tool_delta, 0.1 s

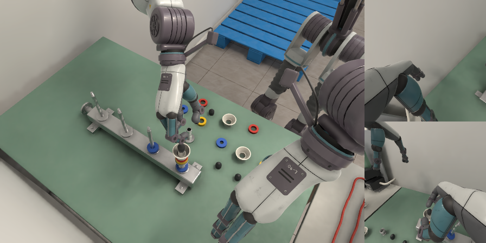R 13 572 353, 39 89 -24, -52 0 -85, 19, tips 24 31 133, 25 86 135, 9 54 93. L 111 472 132, 0 100 0, 77 0 64, 119, tips 21 13 152, 30 -130 154, 6 -130 154. Base. Camera 794, -1 83 55, 100 2 0

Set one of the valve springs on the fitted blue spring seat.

R545492532502500496499t500500500i500500500m500500500 L500500500500500500500 B500500500
